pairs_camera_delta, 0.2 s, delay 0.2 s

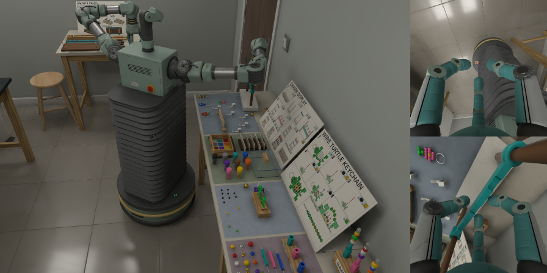R 284 -329 1974, -9 79 61, 99 4 10, 35, tips 0 -26 147, 22 13 146, -22 12 146. L -464 -599 2135, -3 80 60, 91 -23 35, 32, tips 0 24 146, 21 -12 147, -21 -12 147. Base. Camera 1867, 3 -79 -61

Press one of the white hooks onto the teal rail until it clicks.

R: position x=-4 y=-48 z=-35 rotation rx=-0.6 ry=+4.5 rz=+2.4 grip=-11 thumb thumb_x=+0 thumb_y=+3 thumb_z=+0 index index_x=-3 index_y=-2 index_z=+0 middle middle_x=+2 middle_y=-2 middle_z=+0 | L: position x=+0 y=+0 z=+0 thumb thumb_x=+0 thumb_y=+0 thumb_z=+0 index index_x=+0 index_y=+0 index_z=+0 middle middle_x=+0 middle_y=+0 middle_z=+0 | base forward=+0 left=+0 turn_left=+0.0
